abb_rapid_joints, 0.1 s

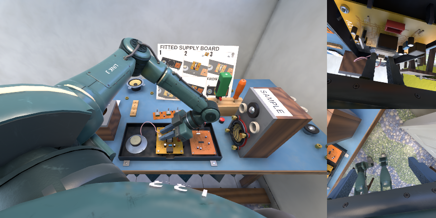R joints 117 45 -96 105 -68 97 -119, 420 -181 308, 0 0 -100, 0 -100 0, 110. L joints 89 29 -122 96 100 -105 15, 340 259 58, -49 58 -65, -77 -64 0, 23. Torso joints 394. Base. Head 40 45. Camera 92 53 525, 55 45 -70, 64 -77 0
T_ROB_R: MoveAbsJ [116.5,44.6,-96.2,105.5,-68.5,97.0,-118.8], vmax, fine, tool0;
T_ROB_R: g_MoveTo 110.0;
T_ROB_L: MoveAbsJ [89.4,29.0,-122.4,95.6,99.9,-105.1,15.4], vmax, fine, tool0;
T_ROB_L: g_MoveTo 22.7;
Set_torso [394.1];
Set_base [0.0,0.0,0.0];
Set_head [39.7,44.6];

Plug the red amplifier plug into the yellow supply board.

T_ROB_R: MoveAbsJ [116.6,44.4,-96.2,105.4,-68.4,97.1,-118.7], vmax, fine, tool0;
T_ROB_L: MoveAbsJ [92.2,28.9,-120.7,94.7,103.0,-104.8,15.6], vmax, fine, tool0;
Set_base [-0.1,-0.1,0.0];
